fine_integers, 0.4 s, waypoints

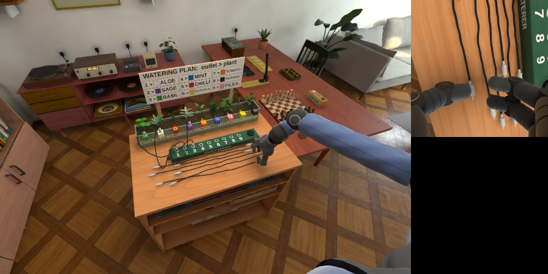R 743 -400 75, 29 11 -95, 96 -5 29, 23, tips 0 -23 158, 15 22 160, -15 22 160. Base. Camera 135 -21 920, 68 -9 -73, -14 -99 -1
74314,-40016,7470,21492,20697,4448,2286,0,-2349,15838,1517,2182,15977,-1517,2192,15989,0,0,0

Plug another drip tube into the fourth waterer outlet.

74430,-40611,1391,19785,23559,398,2299,0,-2342,15839,1517,2161,15965,-1517,2191,16016,-3,-3,0
